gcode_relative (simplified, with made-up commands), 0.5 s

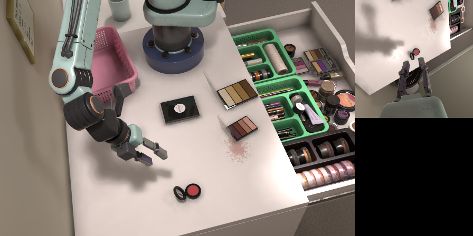R 424 37 144, -18 39 -90, -28 86 43, 23. Camera 791 193 799, -57 -15 -81, -15 99 -8

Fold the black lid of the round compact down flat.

G91 G1 X26.1 Y16.5 Z-74.8 A12.3 B2.3 C9.6 S22.9
